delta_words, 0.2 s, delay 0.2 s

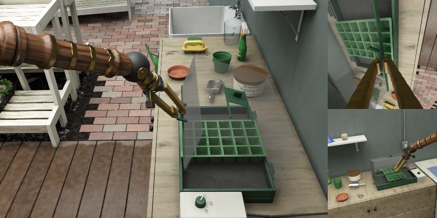R 23 772 984, 41 84 36, -90 44 2, 7. Camera 983, -2 61 79, 100 4 0

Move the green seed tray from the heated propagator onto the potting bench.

R right 53 up 82 near 1 tipaway 1 tipright 2 close 7
